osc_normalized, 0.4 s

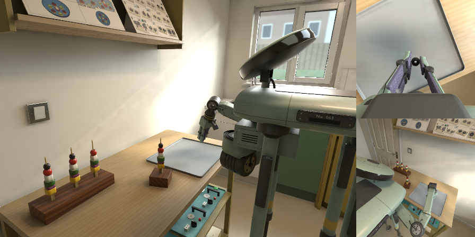R 538 -338 112, 31 -15 -94, -43 -90 0, 20. Base. Camera 32 809 574, 49 -83 -27, -86 -52 1

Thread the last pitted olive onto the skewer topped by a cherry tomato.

[0.240, 0.519, 0.148, 0.000, 0.003, 0.113, 0.71, 0.000, 0.000, 0.000]
